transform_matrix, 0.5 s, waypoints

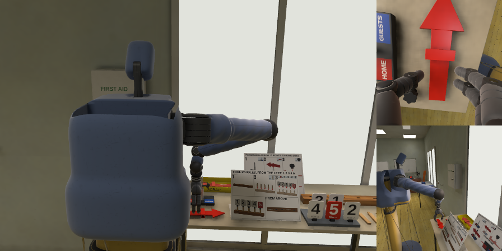R 555 -239 58, 0 0 -100, -100 -7 0, 66, tips 0 -45 176, 15 43 178, -15 43 178. Base. Camera -1218 -273 1040, 97 5 -25, 5 -100 1
matrix: 0.065 -0.998 0.001 0.555 -0.998 -0.065 -0.004 -0.239 0.004 0.000 -1.000 0.058; gripper: 0.066; thumb: 0.000 -0.045 0.176; index: 0.015 0.043 0.178; middle: -0.015 0.043 0.178
base: 0.000 0.000 0.000

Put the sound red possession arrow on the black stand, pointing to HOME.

matrix: 0.067 -0.998 0.002 0.558 -0.998 -0.067 -0.003 -0.239 0.003 -0.001 -1.000 0.023; gripper: 0.068; thumb: 0.000 -0.046 0.176; index: 0.015 0.044 0.178; middle: -0.015 0.045 0.178
